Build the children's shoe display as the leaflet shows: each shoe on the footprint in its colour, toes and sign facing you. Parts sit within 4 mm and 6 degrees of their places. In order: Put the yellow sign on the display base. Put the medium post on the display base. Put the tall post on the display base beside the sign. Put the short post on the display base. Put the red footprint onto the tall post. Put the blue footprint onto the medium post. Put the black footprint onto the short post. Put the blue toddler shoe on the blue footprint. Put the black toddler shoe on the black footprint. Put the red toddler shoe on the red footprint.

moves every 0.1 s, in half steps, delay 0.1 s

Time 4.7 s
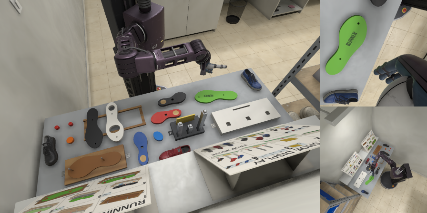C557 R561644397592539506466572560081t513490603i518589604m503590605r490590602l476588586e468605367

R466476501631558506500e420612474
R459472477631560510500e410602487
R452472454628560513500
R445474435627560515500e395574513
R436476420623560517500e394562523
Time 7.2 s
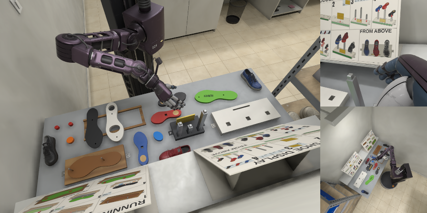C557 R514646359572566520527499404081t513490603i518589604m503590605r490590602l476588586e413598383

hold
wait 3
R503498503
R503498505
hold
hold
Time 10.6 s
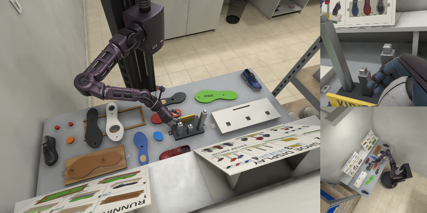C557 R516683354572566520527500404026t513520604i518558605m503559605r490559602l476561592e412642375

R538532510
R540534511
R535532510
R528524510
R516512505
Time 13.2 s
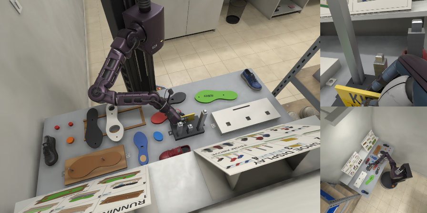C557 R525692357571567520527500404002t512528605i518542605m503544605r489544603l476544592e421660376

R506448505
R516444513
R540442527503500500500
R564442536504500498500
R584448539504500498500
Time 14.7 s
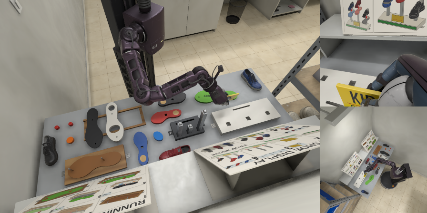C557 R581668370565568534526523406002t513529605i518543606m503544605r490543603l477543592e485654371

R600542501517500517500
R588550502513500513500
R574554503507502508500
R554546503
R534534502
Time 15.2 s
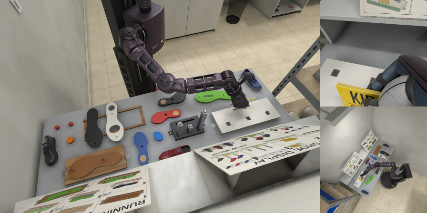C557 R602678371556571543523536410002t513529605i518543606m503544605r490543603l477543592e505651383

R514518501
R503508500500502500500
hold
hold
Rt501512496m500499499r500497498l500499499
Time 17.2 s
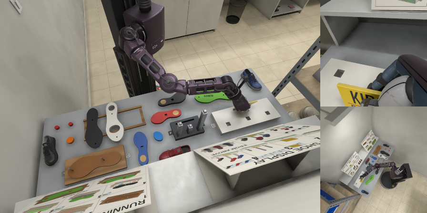C557 R606686371560571537529524407002t513529605i518543606m503544604r489542602l477542591e505656385

R500500500496500499500
R499500504490500497500
R500500510484500495500
R499498514482498493500
R502498517482498493500e493506497
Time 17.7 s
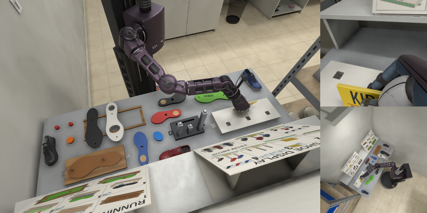C557 R606686372563572531530514406002t513529605i518543606m503544604r489542602l477542591e504658385

R502500517481500492500
R503502515482500491500t499512496r501499500
R500504516486500489500
R496504512489500488500
R492506509489500488500
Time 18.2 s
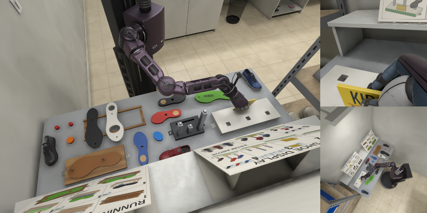C557 R607687375568570522531500405002t513529604i518544606m503544604r490543602l477542591e502660385

R491508508493498489500
R493510505499498489500
R493510502502500491500
R494510501501500493500
R496510502
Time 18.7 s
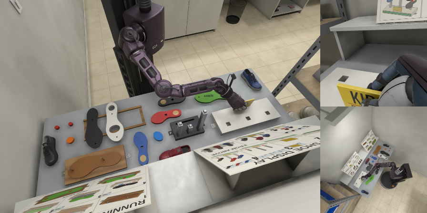C557 R605689375574565520531494405002t513529604i518544606m503544604r490543603l477542591e498666384

R499510502
R500512503
R499512504
R497510503
R499504502
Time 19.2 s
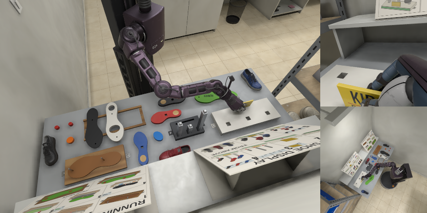C557 R605692375574564520531494405002t513529604i518544606m503544604r490543603l477542591e497668385

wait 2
Rt500509498i500496499
Rt500504499i500499500r500499500
Rt500499500i500501500m500501500r500501500l500501500
Rt500497500i500503501m500503500r500503500l500503500
Rt500495499i500508501m500505500r500504500l500505500
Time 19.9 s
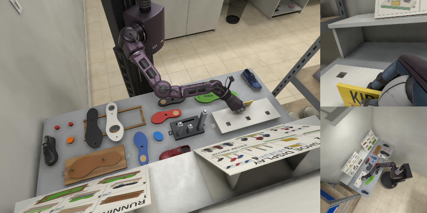C557 R604692375574564520531494405005t513527605i518544606m503545604r490544603l477543591e497668385

Rt499488499i500516499m500512501r500512500l499516500
Rt499491500i499515499m500511501l499514501
Rt500496500i500511499r500511499
Ri500503499m500504500l501505500
Rt500502500m500502500
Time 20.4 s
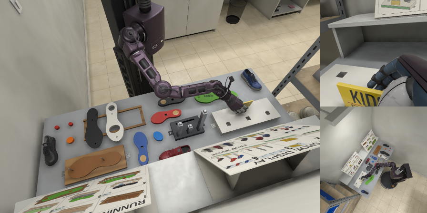C557 R605692375574564520531494405027t513519604i517560606m503558605r490557602l476559592e497668385

hold
hold
R486486499
R471472495e474490474
R459462493e464486466
R456456490t500495500i500505500m500505500r500505500l500505500e461484466
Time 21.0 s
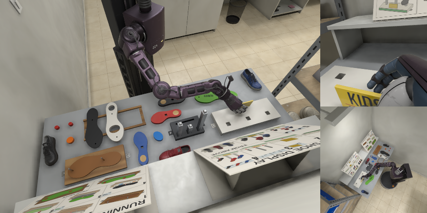C557 R601689374574564520531494405026t512520604i517559605m503559605r490559602l477560592e493667381

R450446488e455480464
R444434486e452474461
R434424483500500500500e444468458
R427416479e437462457
R421416477497500495500e429464461
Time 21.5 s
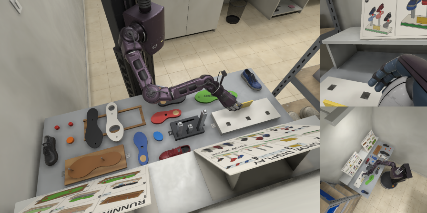C557 R589676371574564519530494405036t512515604i518563605m503563605r490563602l477565592e483662374

R419418473493500489500e420470466
R417424472491500485500e413474471
R413426468490500484500e408474477
R411432467488500486500e401470482
R408438464489502488500e399466488
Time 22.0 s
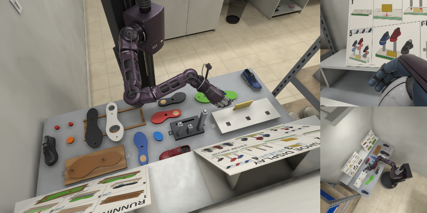C557 R568656363580558515529486405036t512515604i518563605m503564605r490564602l477565592e463654365

R405444462489502491500e394460494
R402452459491502495500
R400462455494500501500
R398476454497500503500
R398494454499502507500
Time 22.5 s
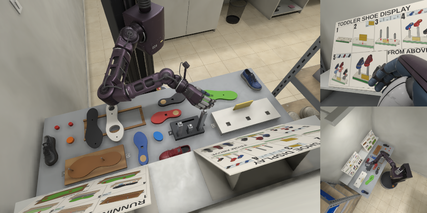C557 R542643351583555510526476406036t512515604i518563605m503564605r490564602l477565592e431642366

R398512454502502510500
R403534458507502511500
R411556461510502513500
R424576467514502514500
R437588473517502514500
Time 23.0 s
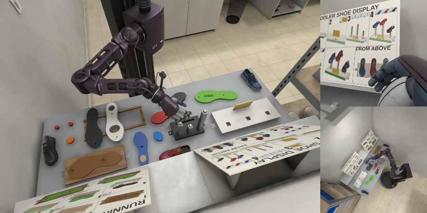C557 R519648341579560511527482405036t512515604i518563605m503564605r490564602l477565592e413633374

R451594481520502514500
R463592488518500512500
R474574494514500508500
R486552499508500506500
R494526501
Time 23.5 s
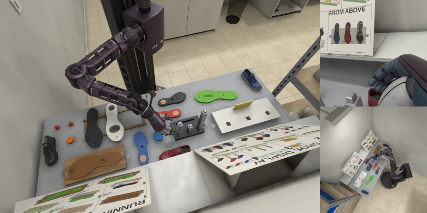C557 R507670337573565519527498404036t512515604i518563605m503564605r490564602l477565592e408630377

hold
hold
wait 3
R503500503
hold
R503500503
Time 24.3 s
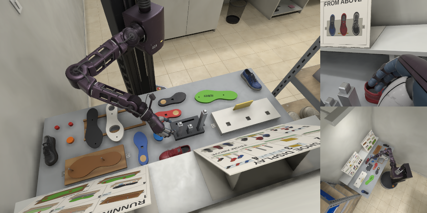C557 R506674336572566520527500404036t512515604i518563605m503564605r490564602l477565592e409630377

hold
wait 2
R513510506
R525522507500502500500
R535530510
R537532512
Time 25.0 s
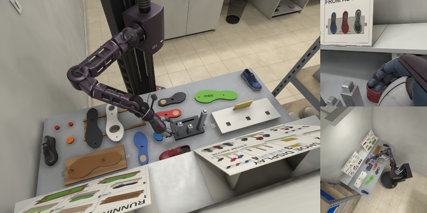C557 R509676337572566520526500404036t512515604i518563605m503564605r490564602l477565592e411634375

R532528511
R525522507
R515512504
hold
hold
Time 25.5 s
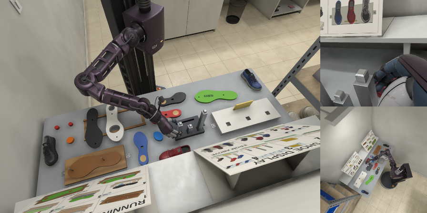C557 R515682339572566520526500403036t512515604i518563605m503564605r490564602l477565592e415639373

R500498503t500505500i500495500m500496500r500495500l500495500
hold
Rt500505500i500495500m500496500l500495500
Rt500504500i500495500m500496500r500496500l500495500
Rt500504500i500495500m500496500r500496500l500495500
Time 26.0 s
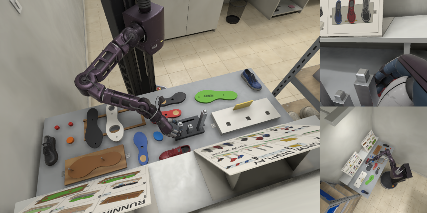C557 R515682339572566520526500403026t513520604i517558605m503559605r490559602l477560592e415638373

Rt500504500i500495500m500496500r500496500l500495500
Rt500504500i500494500m500496500r500496500l500495500
Rt500504500i500494500m500496500r500496500l500495500
Rt500499500i500499500m500496501r500496500l500495500
Rm500495500r500496500l500495500
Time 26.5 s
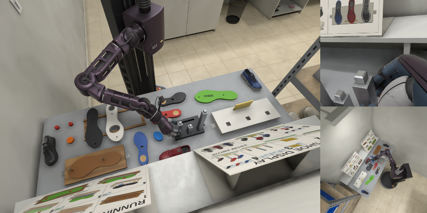C557 R515682339572566520526500403018t512523605i518552606m503553605r490552602l477552592e415638373

Rt500505499i500496499m500500499r500494500
Rt501511497i500493498m500500499
Rt501514497i500493498
Rt501512497m500498499
Rt501510498i499492498
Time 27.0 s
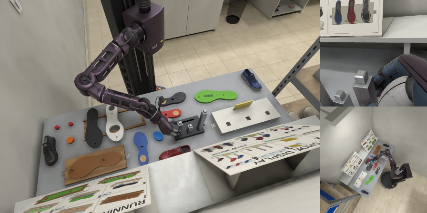C557 R515682339572566520526500403016t512524604i518552606m503554605r490546602l477548592e415638373

hold
hold
R502484501
R502466501
R504450498
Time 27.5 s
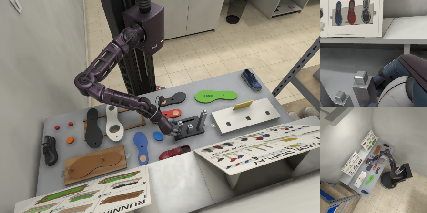C557 R516680339572566520526500403016t512524605i517552606m503554605r490546602l477548592e415638373

R505444494500502500500
R516434480502510501500
R530426465502518504500
R548428456503526505500e561514469
R557436451503528505500
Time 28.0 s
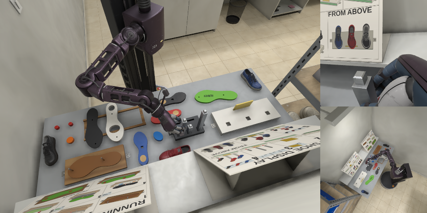C557 R519665333573567514518502402016t512524605i517552606m503554605r490546602l477548592e418637371

R563448453503528505500
R562462458503524505500
R551476469502520504500
R535488479502514501500
R518496491
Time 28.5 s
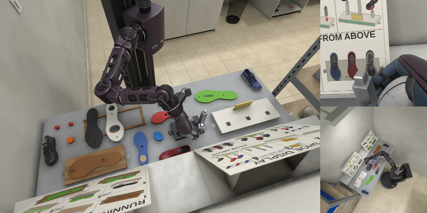C557 R533655322571570502498506400016t512524605i517552606m503554605r490546602l477548592e438641364

hold
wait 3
R499498502
hold
hold
hold
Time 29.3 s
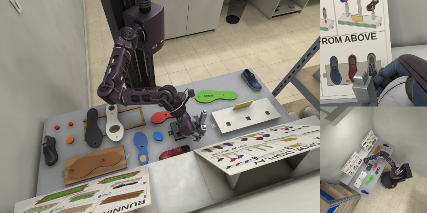C557 R535655321572570501496506400016t512524605i517552606m503554605r490546602l477548592e441642363

B500501504
B502502515
B504504530
R503500503 B505506545
B506509557
B507510566
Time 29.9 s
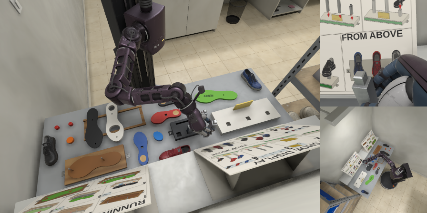C557 R553655330571570509506506400016t512524605i517552606m503554605r490546602l477548592e460642362

B507510570
B507510571
B507510566
B506509559
B505507547
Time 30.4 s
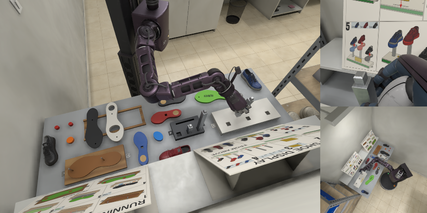C557 R595655358567570526531506405016t512524605i517552606m503554605r490546602l477548592e495642366

B504505532
B502502516
Rt503510497
hold
hold
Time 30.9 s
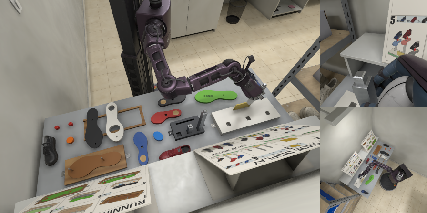C557 R606655369564570531538506408016t512524605i517552606m503554605r490546602l477548592e504642368

hold
R519498502502506501500
R538500497500512503500
R565510496502518507500
R583524495502522507500
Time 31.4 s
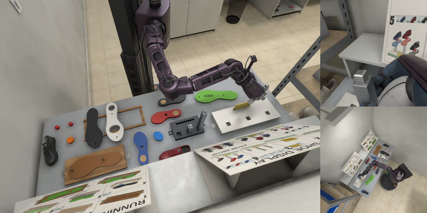C557 R611655368565571528533507406016t513524604i517552606m503553605r490546602l477548592e512643371

R592540494503520505500t501509498i500491497
R590552493500514503500
R580558493
R569558494
R549546496
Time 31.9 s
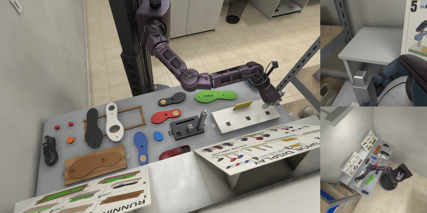C557 R631666366565573523522510403016t513523605i518551606m503553605r490546602l477548592e530646381

R531532497
R514516498
R504504501500502500500
hold
R497496503
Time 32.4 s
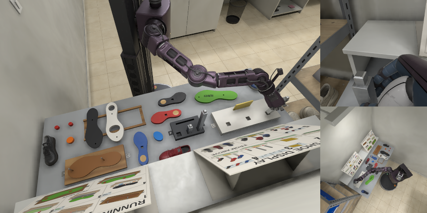C557 R639673365565573522522510403016t513523605i518551606m503553605r490546602l477548592e538647388

R497498503
hold
R499500502
R496504502501500498500
R496508502
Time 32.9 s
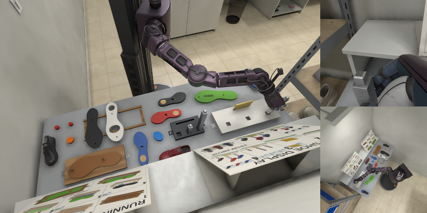C557 R639673365565573522521510403016t513523605i518551606m503553605r490546602l477548592e538647388

R497508500501500498500
R500508500
R502504501
R503502500
hold
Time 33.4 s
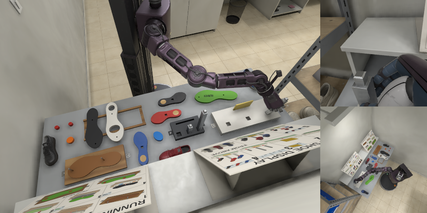C557 R639676365566572523521511403016t513523605i518551606m503553605r490546602l477548592e538648389

R500500503500500497500
R496502505498500493500e488504490
R492504507495500491500
R488504506495500491500
R487504507493500492500
